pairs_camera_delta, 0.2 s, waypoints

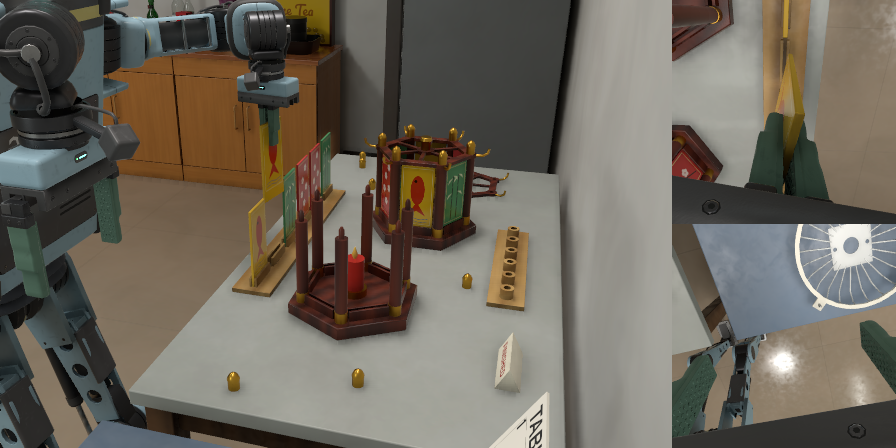R -260 32 694, 0 91 41, -29 40 -87, 110. L -129 -168 1360, 1 91 42, -89 -19 42, 4. Base. Camera 690, 0 -91 -42

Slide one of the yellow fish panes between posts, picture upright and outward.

R: position x=+0 y=+0 z=+0 rotation rx=+0.0 ry=+0.1 rz=-0.1 | L: position x=+9 y=-40 z=-35 rotation rx=+0.0 ry=+6.4 rz=+2.9 grip=-4 | base forward=+0 left=+0 turn_left=+0.0
